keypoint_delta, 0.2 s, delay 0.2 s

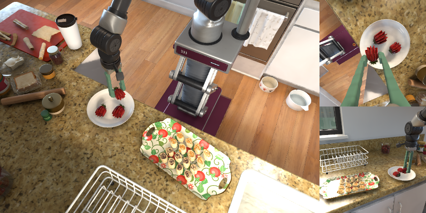R -165 747 565, -1 100 0, -74 -1 -67, 35. Camera 826, 1 84 55, 100 -1 0

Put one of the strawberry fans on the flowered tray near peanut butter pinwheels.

R531499477493500499501499503
